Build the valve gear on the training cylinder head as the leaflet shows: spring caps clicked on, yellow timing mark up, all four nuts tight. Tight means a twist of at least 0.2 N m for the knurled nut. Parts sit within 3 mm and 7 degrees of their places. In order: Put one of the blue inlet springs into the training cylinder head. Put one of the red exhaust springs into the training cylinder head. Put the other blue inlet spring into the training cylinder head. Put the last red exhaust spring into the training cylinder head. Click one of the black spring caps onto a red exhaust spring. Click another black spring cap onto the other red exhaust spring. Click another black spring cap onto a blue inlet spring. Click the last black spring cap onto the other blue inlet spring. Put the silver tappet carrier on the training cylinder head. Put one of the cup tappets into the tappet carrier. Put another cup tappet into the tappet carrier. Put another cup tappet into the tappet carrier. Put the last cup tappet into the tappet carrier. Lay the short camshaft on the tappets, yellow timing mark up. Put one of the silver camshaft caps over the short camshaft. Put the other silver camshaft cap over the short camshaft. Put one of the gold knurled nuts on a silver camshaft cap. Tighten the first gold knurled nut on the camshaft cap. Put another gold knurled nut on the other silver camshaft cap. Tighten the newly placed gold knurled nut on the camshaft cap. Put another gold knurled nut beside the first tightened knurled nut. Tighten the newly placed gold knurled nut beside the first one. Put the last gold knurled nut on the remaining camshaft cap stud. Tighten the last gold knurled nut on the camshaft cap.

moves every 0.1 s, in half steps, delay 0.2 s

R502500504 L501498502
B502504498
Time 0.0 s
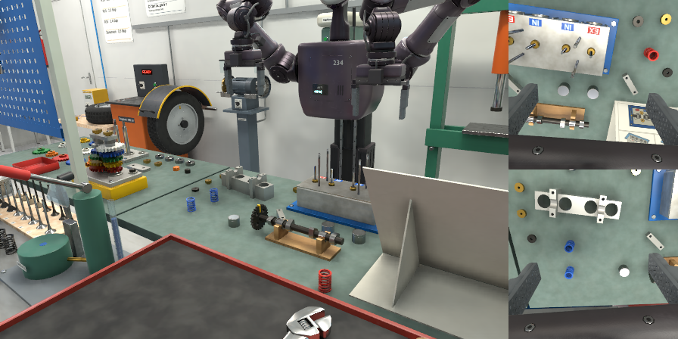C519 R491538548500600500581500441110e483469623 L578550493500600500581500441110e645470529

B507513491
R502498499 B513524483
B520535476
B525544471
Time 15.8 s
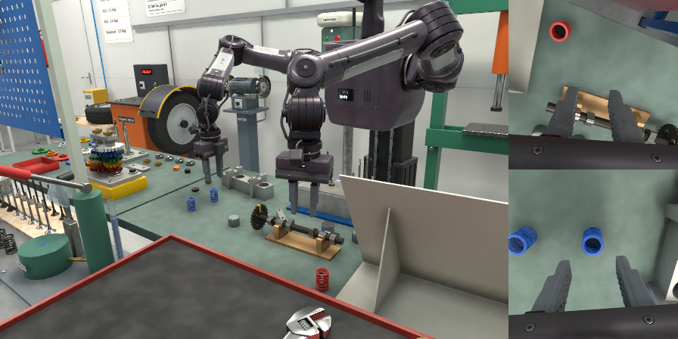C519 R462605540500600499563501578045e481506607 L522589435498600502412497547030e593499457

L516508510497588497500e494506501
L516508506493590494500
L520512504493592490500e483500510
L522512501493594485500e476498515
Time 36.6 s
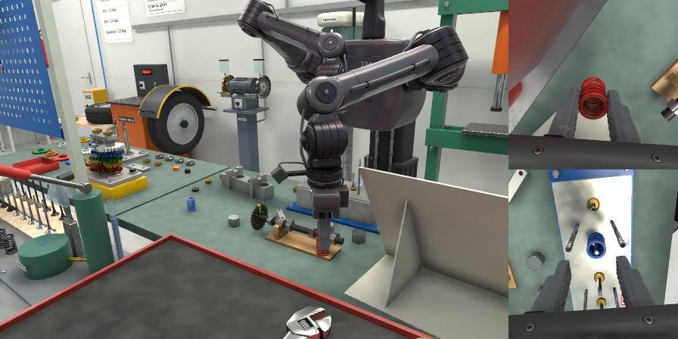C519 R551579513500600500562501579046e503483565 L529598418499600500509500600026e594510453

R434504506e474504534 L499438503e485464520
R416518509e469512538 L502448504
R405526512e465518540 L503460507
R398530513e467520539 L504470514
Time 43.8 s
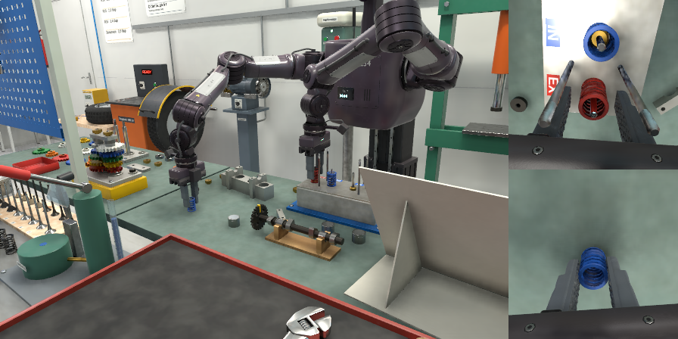C519 R444620524500600500562500579026e481519583 L542600522500600500439500421044e579495469

L502476499
L503458501
L502456499
R504496500 L498462496e519480503
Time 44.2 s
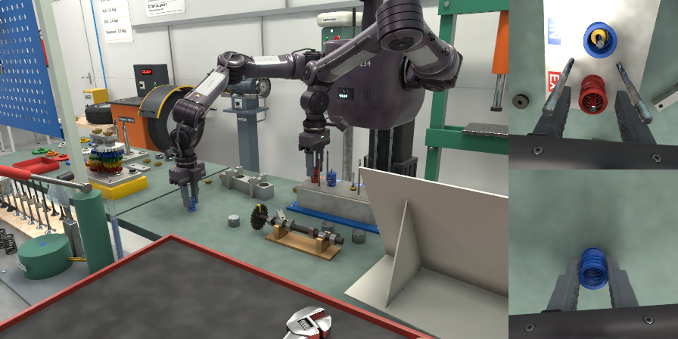C519 R444620524500600500562500579026e481519583 L542598522500600500439500421044e580494468

R511488500 L488472483e516484502
R519476498 L479480472e512490497
R537468494 L468482458
R556468492 L459482448
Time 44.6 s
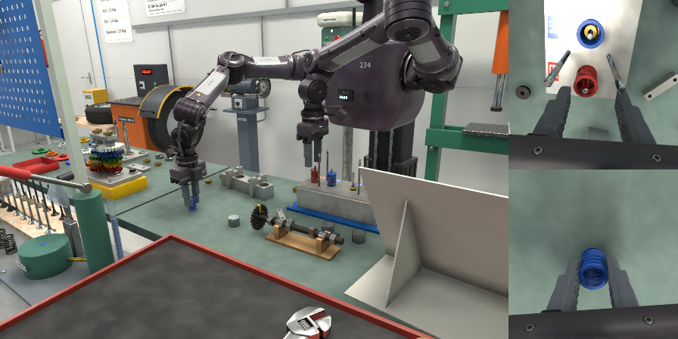C519 R445619524500600500562500579026e481519584 L540589520500600500439500421044e584490469

R574460489 L461484447
R588454486 L472486453
R595450486e504472500 L489494452
R596450485 L507502447
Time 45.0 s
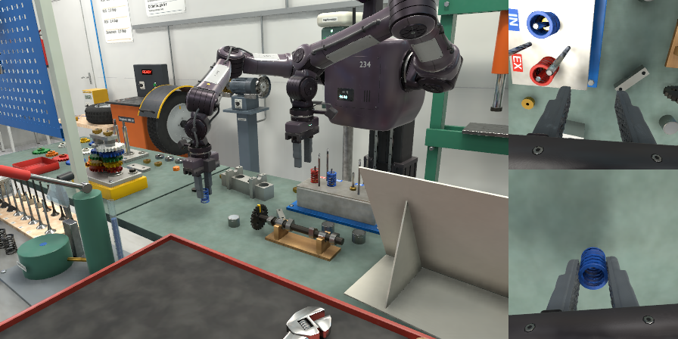C519 R456612522500600500562500579026e480515588 L531586510501600500439500421044e586489468

R596450485e510468489 L517508431e533502476
R596452483e513462481 L521512416e540502473
R596450483e518454477 L523514406e544506471
R596452485e521456473 L524514403
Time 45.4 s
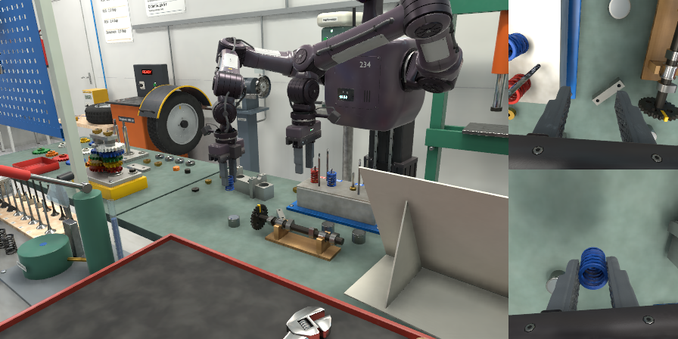C519 R478600518499600500562501579026e481508589 L531586495500600500439500421044e591489464

R596452485e524454471 L524514403
R596450485e530450469 L525514405
R595452486e527462468 L523514410
R595452486e531464466 L521512416e527528477
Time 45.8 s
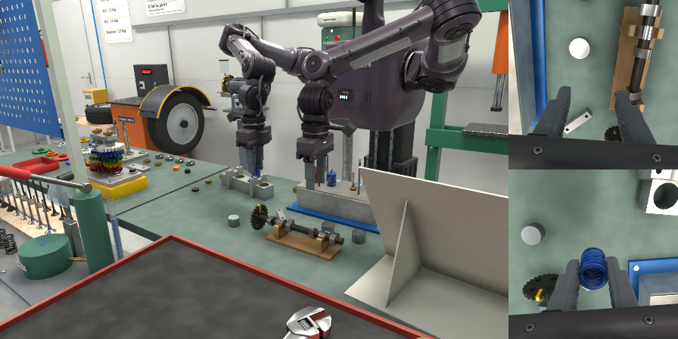C519 R497590514499600500562501579026e486498584 L535589476500600500439500421044e601490457

R595452486e539458465 L517510431e521530478
R593452487e537464466 L514508448
R589454488e535470466 L508502474498502501500
R584456491e544462471
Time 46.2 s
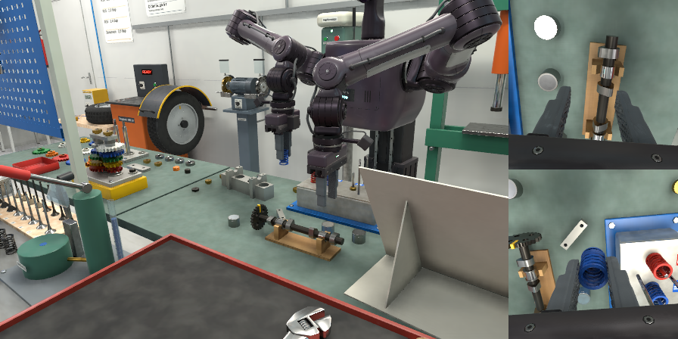C519 R520579510499600500562501579026e493488578 L539593456500600500439500421044e608495452

R575462492e543466474 L500498504
R567468492e534480474
R558480493e525492473
R552492494e521498473
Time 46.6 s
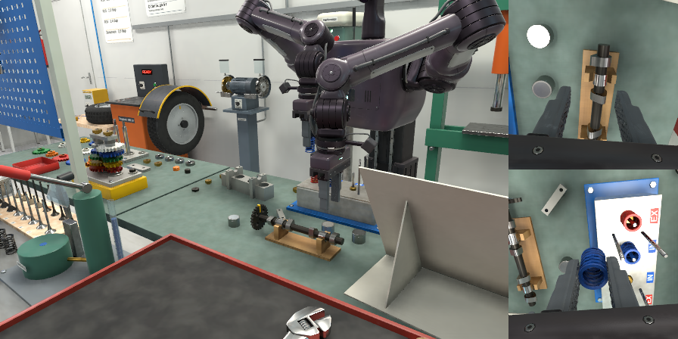C519 R536571507499600500562501579026e502480571 L540593454500600500438500422044e609495452

R550514495e518508468
R553532496
R558544498
R560548497
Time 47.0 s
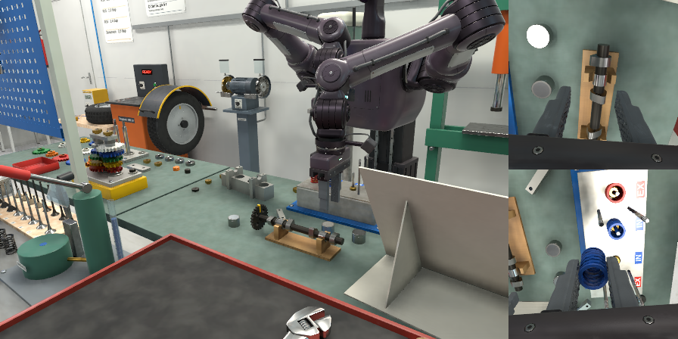C519 R549571505500600500562500579026e507479565 L540593454500600500438500422044e609495452

R554544498
R547538496
R537534499
R525530502
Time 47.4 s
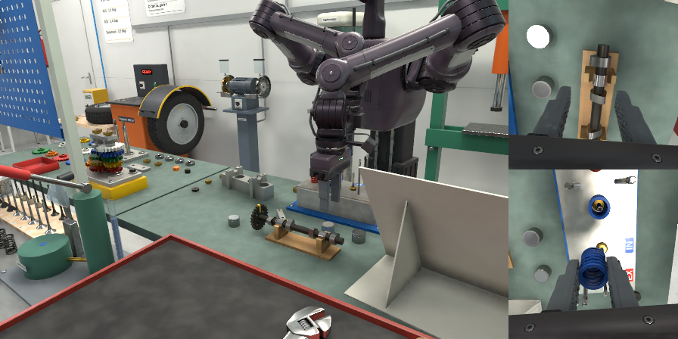C519 R562581503500600500562500579026e512484554 L540593454500600500438500422044e609495452

R512532503
R503536503
R502532504
R499524503
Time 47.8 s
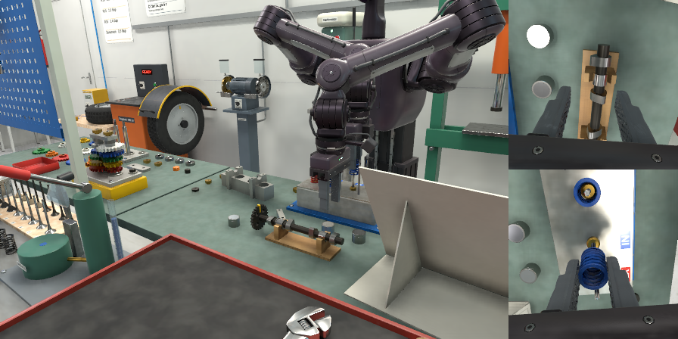C519 R566588502500600500562500579026e515489549 L540593454500600500438500422044e609495452

R499512503
hold
hold
hold
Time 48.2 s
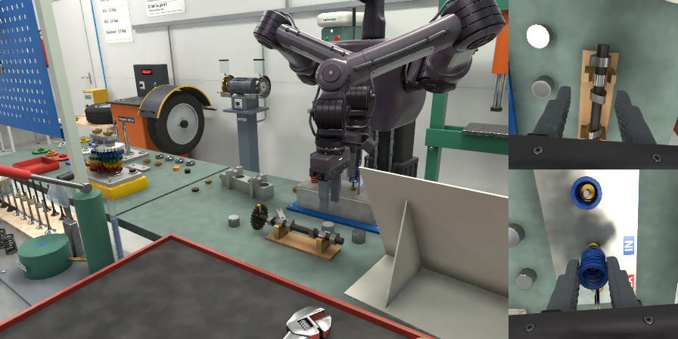C519 R566593502500600500562500579026e515492547 L540593454500600500438500422044e609495452

hold
R500498504 L499498503
R496498506 L498498505
hold
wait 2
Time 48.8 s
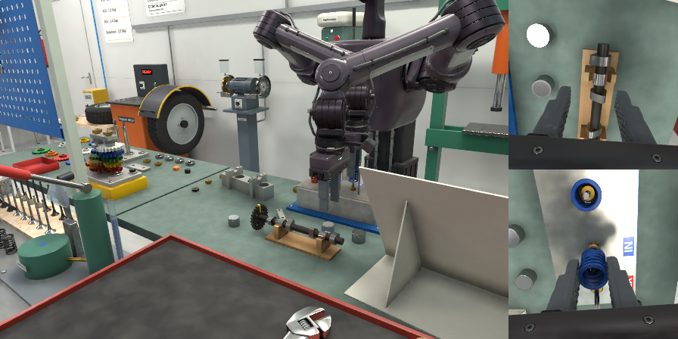C519 R566593503500600500562500579026e515492547 L539593454500600500438500422044e609495452

R502508504
R502518504
R502520504
R501516502
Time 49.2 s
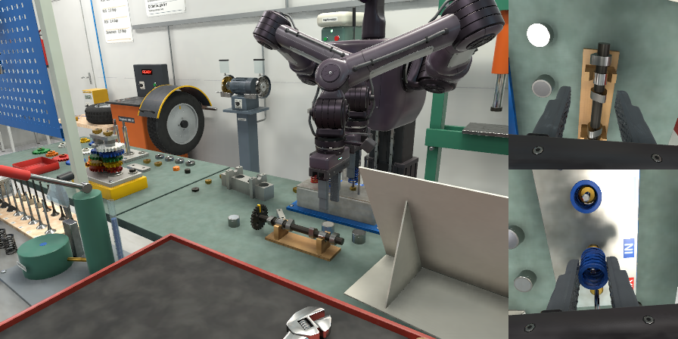C519 R566594503500600500562500579026e515492547 L539593454500600500438500422044e609495452

R501512502
R500510504
R500508504500502500500
R499506503
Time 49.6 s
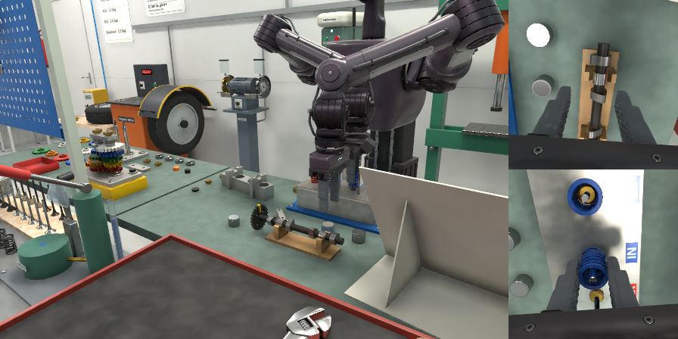C519 R566598503500600500562500579026e515495545 L539593454500600500438500422044e609495452

hold
R502500504
R502500504
hold
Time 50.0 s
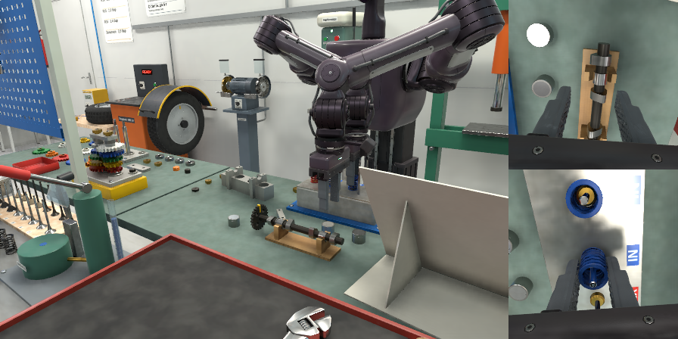C519 R566599503500600500562500578026e515496545 L539593454500600500438500422044e609495452

hold
R499498503500498500519
hold
hold
hold
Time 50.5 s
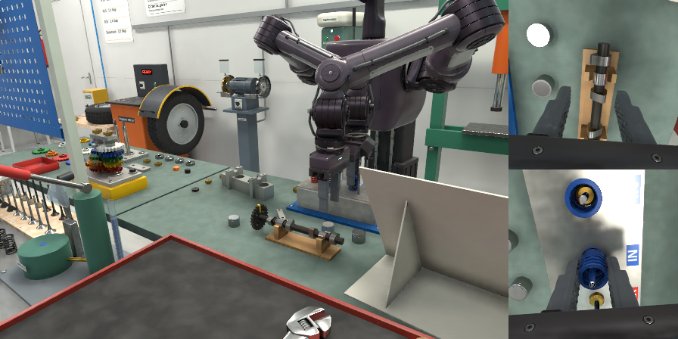C519 R566599503500600500562500579026e515496545 L539593454500600500438500422044e609495452

hold
R499496503
R498480505
R494462507
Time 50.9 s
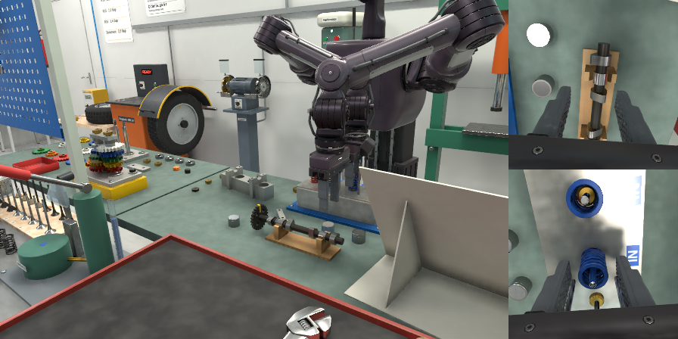C519 R566599503500600500562500579045e515496545 L539593454500600500438500422044e609495452

R482452515
R468446521
R454436530
R449428532
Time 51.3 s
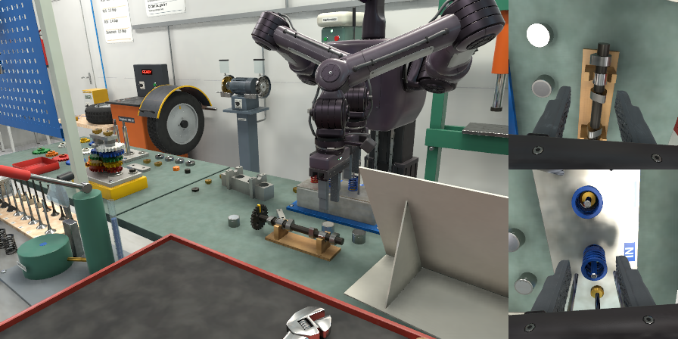C519 R565594503500600500562500579045e513492548 L539593454500600500438500422044e609495452

R450432531
R455446527
R457468526e477482550
R454488530
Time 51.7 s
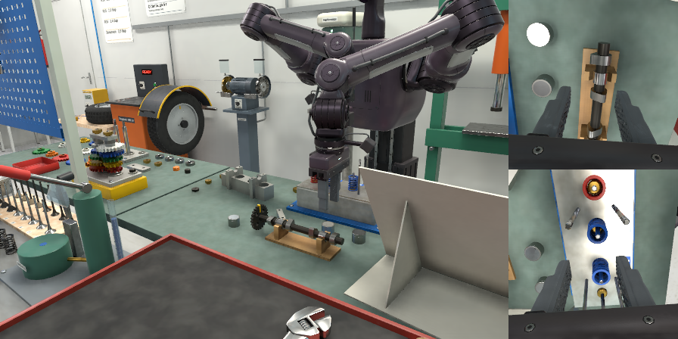C519 R555580509500600499562500579045e504485562 L539593454500600500438500422044e609495452

R440506536
R426520545
R418528551
R415528554e461518573
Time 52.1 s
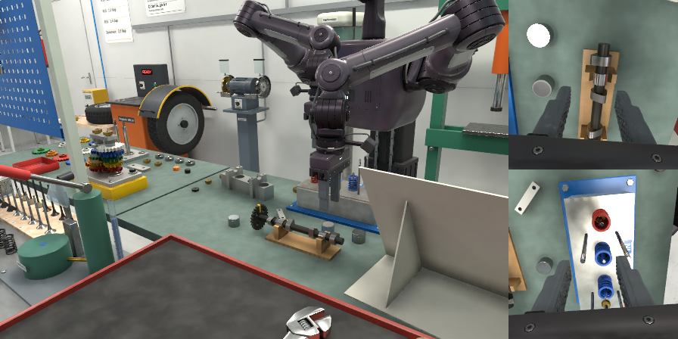C519 R542574516500600500562500579045e498483573 L540593454500600500438500422044e609495452

R415528554500502500500e467518577
R414526552e471522577
R412528553e475526575
R412528553e480526573
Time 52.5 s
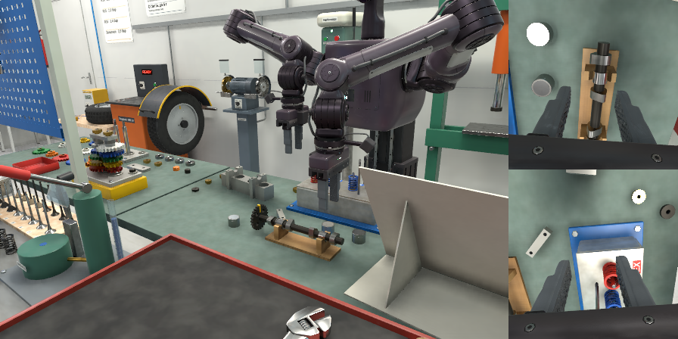C519 R524581528501600500562500578045e489487590 L539593454500600500438500422044e609495452

R414528552e486528570
R414526552e490530566
R414526552e495530562
R414528552e497528556
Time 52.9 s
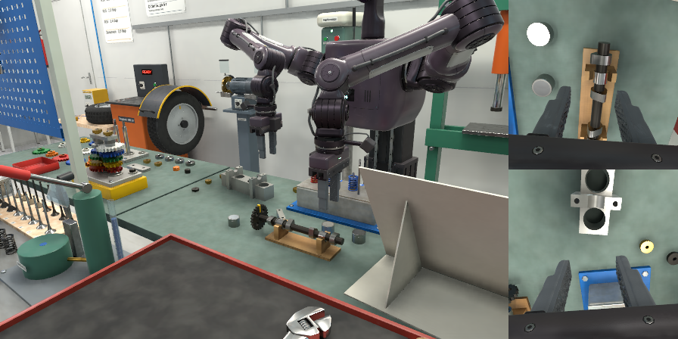C519 R504587539501600500562500578045e485493607 L539593454500600500438500422044e609495452

R418526551e500526548
R424524545e501522537
R436520538
R453514528
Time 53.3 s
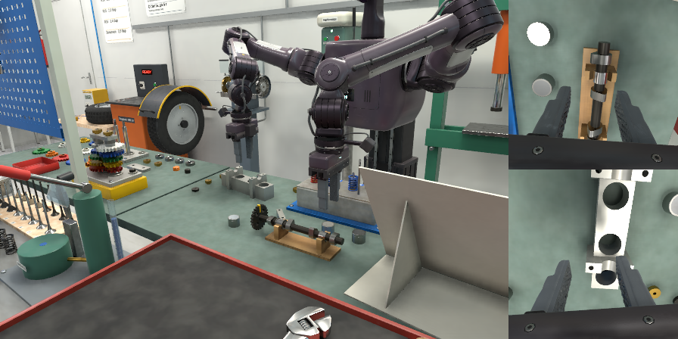C519 R487593550501600500562499578045e485500621 L539593454500600500438500422044e609495452

R476506515
hold
R503498501
hold
